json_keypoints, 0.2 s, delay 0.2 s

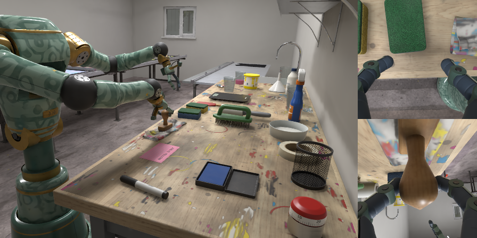R 353 274 66, -3 72 -69, -100 -3 1, 24, tips 0 -17 96, 0 18 96. L 320 464 136, 47 -4 -88, -7 -100 0, 40, tips 0 25 97, 0 -25 97. Camera 738 -585 355, -34 89 -31, 93 37 3
{"right": {"points": [356.5, 187.9, 149.2, 375.0, 274.9, 65.8, 331.4, 273.5, 66.0], "thumb": [0.0, -16.7, 95.9], "index": [0.0, 17.8, 96.2]}, "left": {"points": [263.5, 468.6, 241.7, 317.6, 434.4, 136.0, 322.0, 493.9, 135.8], "thumb": [0.0, 25.5, 96.9], "index": [0.0, -25.1, 97.0]}}

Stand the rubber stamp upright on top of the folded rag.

{"right": {"points": [355.8, 187.9, 145.3, 373.0, 274.8, 61.9, 332.4, 273.6, 62.1], "thumb": [0.0, -17.8, 95.9], "index": [0.0, 18.9, 96.2]}, "left": {"points": [263.5, 468.6, 241.7, 317.6, 434.3, 135.9, 322.0, 494.0, 135.7], "thumb": [0.0, 25.6, 96.9], "index": [0.0, -25.2, 97.0]}}
